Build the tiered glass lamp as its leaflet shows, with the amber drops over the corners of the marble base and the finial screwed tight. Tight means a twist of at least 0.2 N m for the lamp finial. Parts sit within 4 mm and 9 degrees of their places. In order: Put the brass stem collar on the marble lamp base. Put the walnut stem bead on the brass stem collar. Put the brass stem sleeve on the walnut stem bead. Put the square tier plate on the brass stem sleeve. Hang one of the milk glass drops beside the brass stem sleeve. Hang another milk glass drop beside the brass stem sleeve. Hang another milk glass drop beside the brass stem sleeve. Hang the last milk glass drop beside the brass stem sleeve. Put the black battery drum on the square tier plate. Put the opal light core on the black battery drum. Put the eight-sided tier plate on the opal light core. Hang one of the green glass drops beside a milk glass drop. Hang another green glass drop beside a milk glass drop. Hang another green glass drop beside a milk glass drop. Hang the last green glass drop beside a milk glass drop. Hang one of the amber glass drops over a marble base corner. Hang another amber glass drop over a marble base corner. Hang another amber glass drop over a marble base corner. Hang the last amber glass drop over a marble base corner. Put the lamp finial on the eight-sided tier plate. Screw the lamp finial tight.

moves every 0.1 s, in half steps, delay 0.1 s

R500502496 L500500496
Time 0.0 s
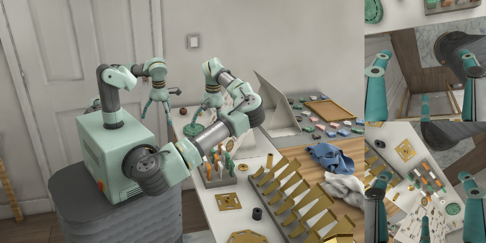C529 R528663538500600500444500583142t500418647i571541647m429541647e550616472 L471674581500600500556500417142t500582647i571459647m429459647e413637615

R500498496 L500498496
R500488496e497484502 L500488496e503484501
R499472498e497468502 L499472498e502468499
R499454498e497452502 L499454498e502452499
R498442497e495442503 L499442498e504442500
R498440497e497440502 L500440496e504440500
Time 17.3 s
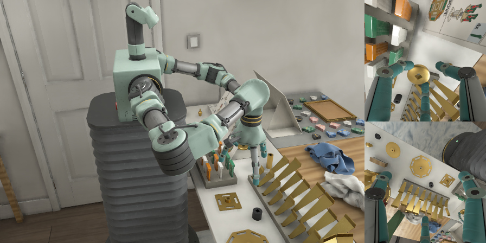C529 R547648448500600500486500599142t500418647i571541647m429541647e492609408 L567698560500600500543500590052t500533646i530483647m469483647e537638624

L447374505498452501500i488504497
L441380527501452502500m512502497
L442390555501454502500i487503497
L444400577500454500500m512502497
L450414597500452500500
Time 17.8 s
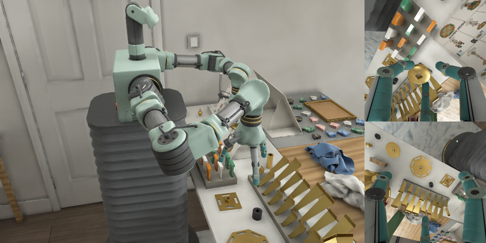C529 R547648448500600500486500599142t500418647i571541647m429541647e492609408 L556672566501600500509500600052t500533646i530484647m470483647e536625633

L454426611498452501500i487502497m513502497
L458438621499452503500i486502496e453474598
L462446628499452503500
L466454630501452502500m514503496
L471462634500454500500i485502496
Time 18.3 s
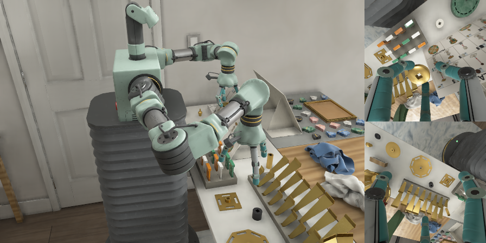C529 R547648448500600500486500599142t500418647i571541647m429541647e492609408 L548659591500600500473500596052t500533646i530484647m470483647e525620655

L472470636500454500500
L474476639501454502500m515502496
L476480640501452502500i485502496m515502496
L479486640501452502500
L481492639500452500500i484502496m516502496
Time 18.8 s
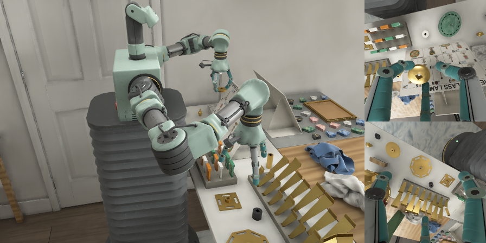C529 R547648448500600500486500599142t500418647i571541647m429541647e492609408 L543653620500600500442500581051t500533646i530484647m470484647e505617676

L484496640500452500500
L486502641502454499500
L489506641502454499500m517502495
L492514642502454499500
L496516641500452500500i483502495
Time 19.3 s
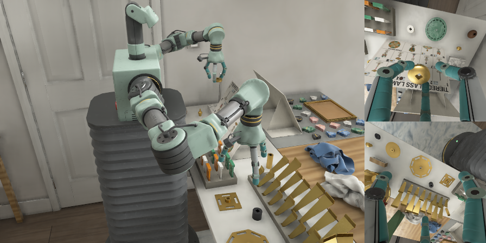C529 R547648448500600500486500599142t500418647i571541647m429541647e492609408 L540653650500600500418500557051t500533646i530483647m470484647e484616688

L501522641500452500500m517502495
L504524639500452500500m518502495
L508528637502452499500i482502495
L512528636502452499500
L517528636502454499500
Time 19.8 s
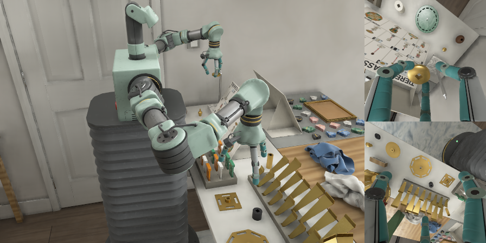C529 R547648448500600500486500599142t500418647i571541647m429541647e492609408 L542658680500600499403500524051t500533646i530483647m470484647e474617691

L523528634503454501500i482503495m519502495
L529526633503454501500
L535522627502454499500i481503495
L532516612502460499500
L527510589502470499500i481503494m520501494
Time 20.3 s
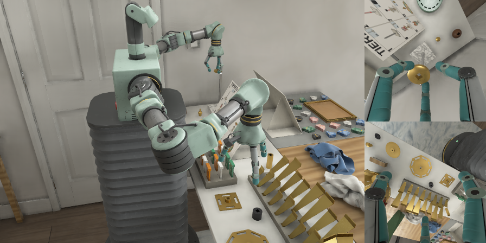C529 R547648448500600500486500599142t500418647i571541647m429541647e492609408 L548664708500600499400499490051t500533646i530483647m470484647e482617689

L518504555502482499500i481504494
Li480504494
hold
Lm520502494
L499500498
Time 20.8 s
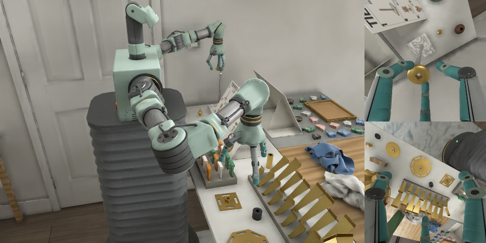C529 R547648448500600500486500599142t500418647i571541647m429541647e492609408 L551664716500600499402500483051t500533646i530483647m470483647e487617687

Li479504493m521502494
hold
hold
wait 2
L500498496502504499500
L503498493503508501500i478505492m522502493
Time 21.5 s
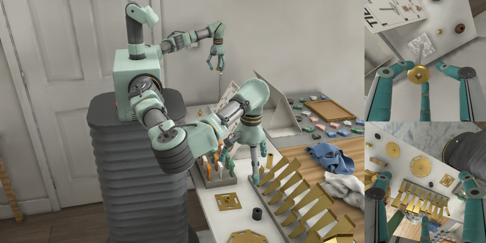C529 R547648448500600500486500599142t500418647i571541647m429541647e492609408 L551664716500600499401500483051t500533646i530483647m470483647e487617687

L507498493503510501500
L509500492500510500500
L506504494500508500500
L500508496m523503493
L498512497i477504492
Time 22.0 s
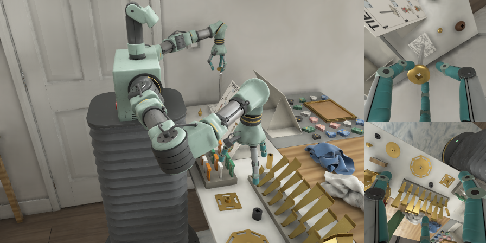C529 R547648448500600500486500599142t500418647i571541647m429541647e492609408 L553664715500600500401500489051t500533646i530484647m470483647e489617686

L496514498
L497514499
L497514499m524503493
L497514499
L498514497
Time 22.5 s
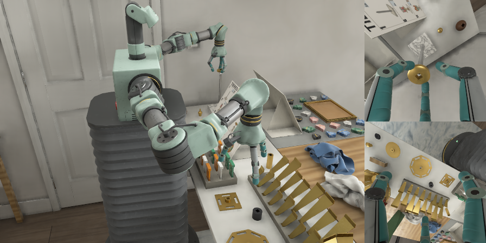C529 R547648448500600500486500599142t500418647i571541647m429541647e492609408 L553667715499600501401499490051t500533646i530484647m470483647e489618686

L498514497m524503492
L496514498i476504492
L497514499
L497514499m525503492
L497512499
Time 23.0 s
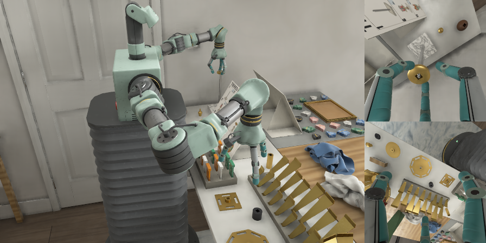C529 R547648448500600500486500599142t500418647i571541647m429541647e492609408 L553671715499600500401499490051t500533646i530484647m470483647e488620686

L496512498m525503491
L496510498
Li475504491
L499502498m525503491
hold
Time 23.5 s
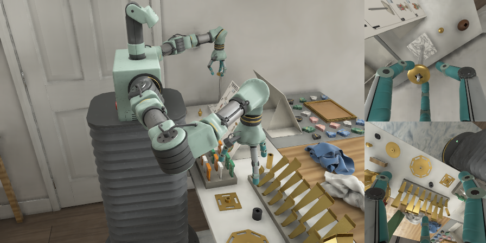C529 R547648448500600500486500599142t500418647i571541647m429541647e492609408 L552672715499600500401499490051t500533646i530483647m470483647e488621686

Lm526503491
hold
L497500499i474504491
L497510499500500493500
L494522499502500485500
L493540500504500472500m526503490
L492552498503500463500
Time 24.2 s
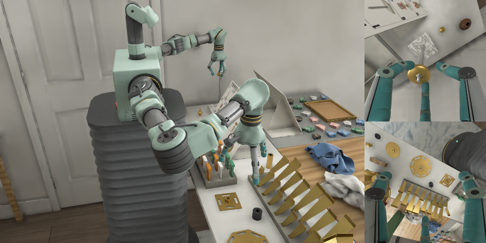C529 R547648448500600500486500599142t500418647i571541647m429541647e492609408 L553674715504600501401504490051t500533646i530484647m470483647e483624688

L491560501503500456500m527503490
L492564498504500453500i473504491
L492568498503500460500
L493574497502500473500
L496580498500500486500
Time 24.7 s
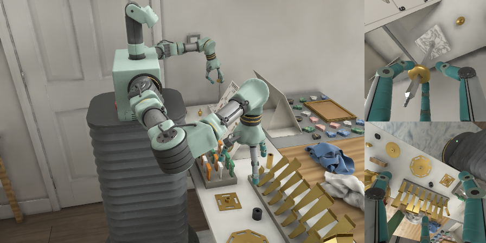C529 R547648448500600500486500599142t500418647i571541647m429541647e492609408 L552687715533594504406533490051t500533646i530483647m471484646e464631692

L497588499500500493500i472504490
L497590499
L497590499
L497590499
L499590498i471504490
